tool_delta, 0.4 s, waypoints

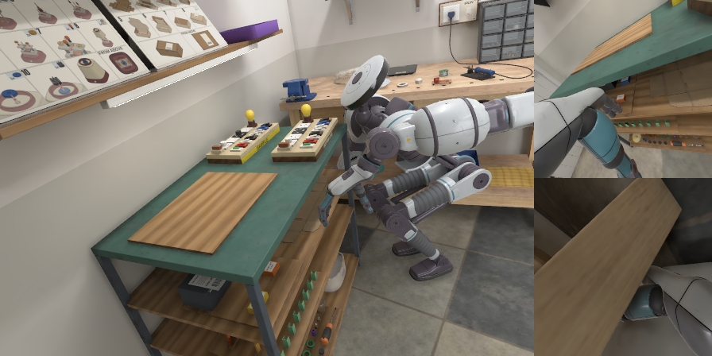R 1 1222 2176, 14 -58 80, 15 81 57, 106, tips 30 58 150, 38 177 119, 6 190 125. L 130 604 875, -1 100 -1, 100 1 9, 119, tips 22 14 152, 30 -130 154, 6 -130 154. Base. Camera 1385, -9 44 89, 98 20 0

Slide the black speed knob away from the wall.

R502507508500502501499t500500500i500500500m500500500 L500500500
